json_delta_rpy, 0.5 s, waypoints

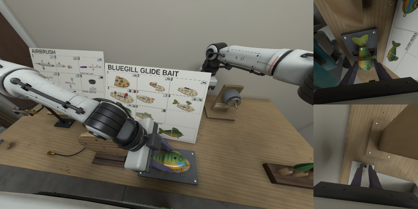R 614 -173 44, -1 0 -100, -100 -7 1, 21. L 271 -17 63, 4 -54 -84, 100 -2 6, 58. Base. Head 7 46. Camera 150 10 456, 69 8 -72, 12 -99 0

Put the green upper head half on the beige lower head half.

{"right": {"position": {"x": 0.1, "y": -0.1, "z": -0.1}}, "left": {"position": {"x": -2.3, "y": -16.7, "z": -3.4}, "rotation": {"roll": 0.2, "pitch": -0.1, "yaw": 0.1}, "grip": 0.37}, "base": {"forward": -0.2, "left": 0.0, "turn_left": 0.0}, "head": {"pan": -0.1, "tilt": 0.0}}
